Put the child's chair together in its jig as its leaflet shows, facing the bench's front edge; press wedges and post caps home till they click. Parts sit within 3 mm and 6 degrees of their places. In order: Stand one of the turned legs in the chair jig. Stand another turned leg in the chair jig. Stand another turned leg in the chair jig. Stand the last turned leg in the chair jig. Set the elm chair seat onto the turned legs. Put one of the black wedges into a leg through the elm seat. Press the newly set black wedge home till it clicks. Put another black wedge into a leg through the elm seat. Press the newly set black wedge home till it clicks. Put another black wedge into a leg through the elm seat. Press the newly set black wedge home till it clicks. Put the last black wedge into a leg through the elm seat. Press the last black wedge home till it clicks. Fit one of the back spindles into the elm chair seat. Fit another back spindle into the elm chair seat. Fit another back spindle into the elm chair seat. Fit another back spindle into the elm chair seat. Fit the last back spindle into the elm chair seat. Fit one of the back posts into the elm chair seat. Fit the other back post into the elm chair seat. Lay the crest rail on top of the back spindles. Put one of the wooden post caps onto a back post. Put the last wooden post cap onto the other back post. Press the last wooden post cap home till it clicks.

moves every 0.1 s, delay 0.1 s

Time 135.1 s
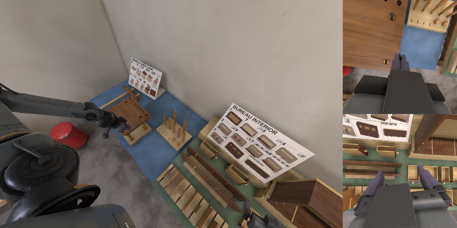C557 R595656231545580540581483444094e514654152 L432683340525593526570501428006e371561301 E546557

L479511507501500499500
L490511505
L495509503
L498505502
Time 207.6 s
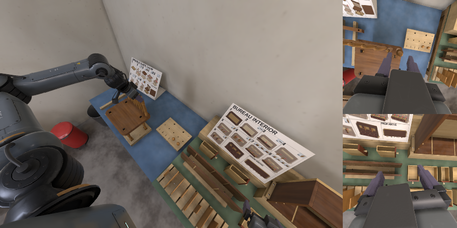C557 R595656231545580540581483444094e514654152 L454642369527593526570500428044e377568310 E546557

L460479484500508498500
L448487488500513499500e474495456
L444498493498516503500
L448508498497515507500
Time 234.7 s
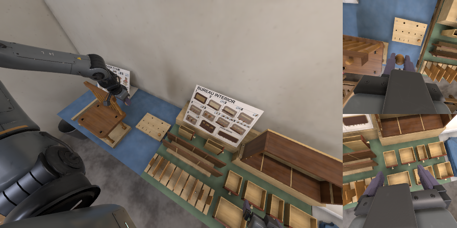C557 R595657231545580540581483444094e514654152 L436645365509598515586500449026e389534310 E546557

L454470524e497483482
L449484529e498495493
L447495532e499503502
L446501532e501508509
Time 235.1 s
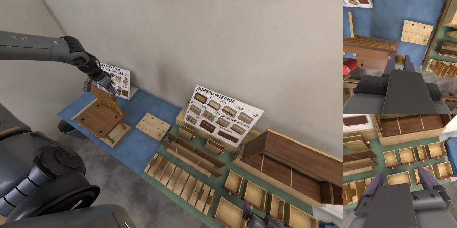C557 R595656231545580540581483444094e514654152 L415633375510598514586499449026e388525302 E546557

L446502533e502512512
L445501533e503515515
L446501533
L446501533
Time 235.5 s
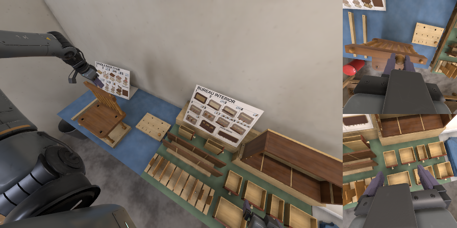C557 R595656231545580540581483444094e514654152 L391634390510598514586499448026e389530308 E546557

L449503532
L453503530
L462504523
L473505516
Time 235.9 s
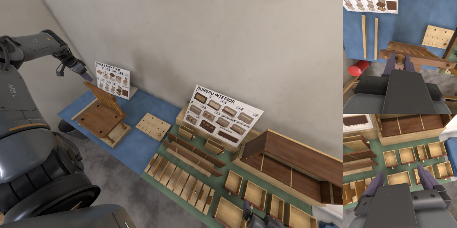C557 R595657231545580540581483444094e514654152 L369635403510599514586499448026e392544319 E546557

L483505511
L490504508
L494503505
hold
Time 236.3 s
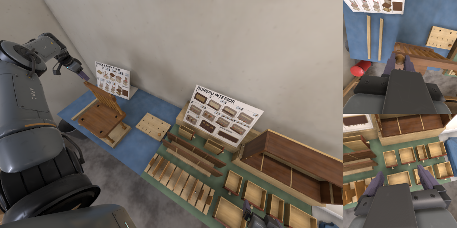C557 R595656231545580540581483444094e515654152 L362637407509598515586499449026e395553324 E546557

hold
hold
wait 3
L499502494
L497503489
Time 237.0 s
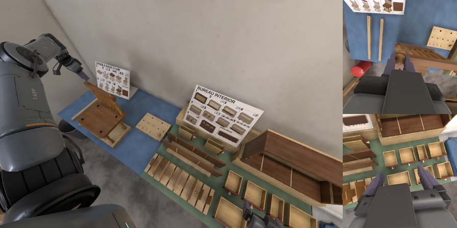C557 R595656231545580540581483444094e514654152 L362637407509598515586500449026e395554324 E546557

L497502492
hold
hold
hold
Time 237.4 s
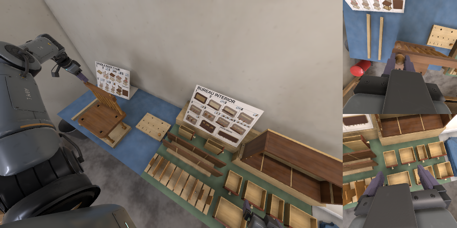C557 R595657231545580540581483444094e514654152 L361638404509598515586500449026e393553322 E546557

hold
L500501500
L500503500
L500505500
L500505500
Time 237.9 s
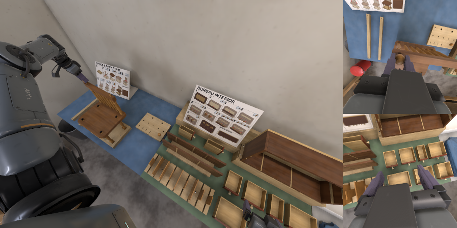C557 R595657231545580540581483444094e514654152 L361639404509598515586500449026e393553322 E546557

L500505500
L501505500
L500505500
L500505500
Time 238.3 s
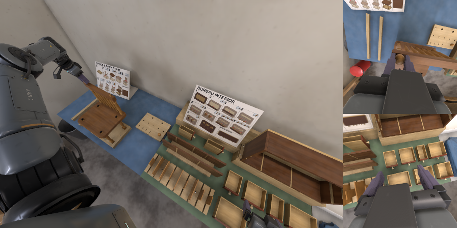C557 R595656231545580540581483444094e514654152 L361641404509598515586500449026e393554323 E546557

L500504500
hold
hold
L500501499
hold
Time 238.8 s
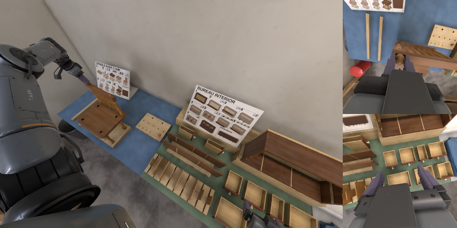C557 R595657231545580540581483444094e515654152 L361641404509598515586500449026e393555323 E546557

hold
hold
L500500500
hold
hold
hold
L500500500500500500510
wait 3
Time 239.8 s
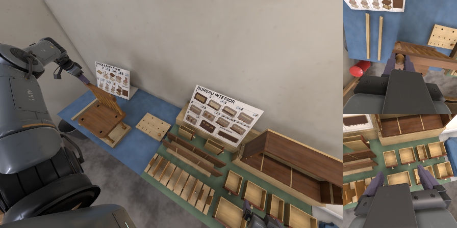C557 R595656231545580540581483444094e514654152 L361641404509598515586500449026e393555323 E546557

hold
hold
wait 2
L500488500500500500506
L503477498
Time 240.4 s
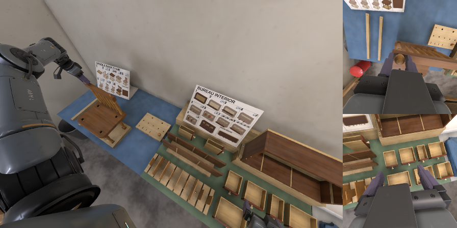C557 R595656231545580540581483444094e514654152 L361641404509598515586499449036e393555323 E546557

L513478492
L523487485
L528492480e490468478
L537495473
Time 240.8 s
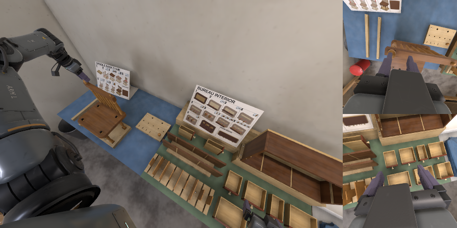C557 R595657231545580540581483444094e514654152 L368633400509598515586500449042e391545318 E546557

L547498467
L553501464
L554501463e491479475
L553501463e495482479
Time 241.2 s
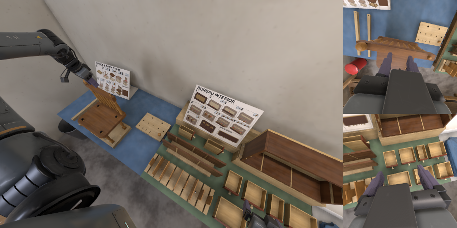C557 R595656231545580540581483444094e514654152 L389632386509598515586500449042e385532306 E546557

L554502464e496487483
L554505465e497493489
L554508466
L552516469
